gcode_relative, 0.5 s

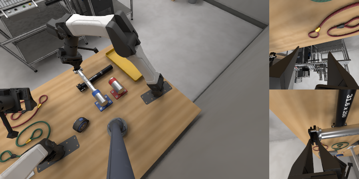R 417 28 96, -4 53 -85, -99 -14 -5, 17. L 310 313 110, 58 -16 -80, 44 89 15, 75. Camera -108 -33 624, 37 -24 -90, -54 -84 0

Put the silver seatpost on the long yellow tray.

T1 G91 G1 X29.7 Y1.2 Z-0.3 A7.8 B1.3 C0.6 S6.6
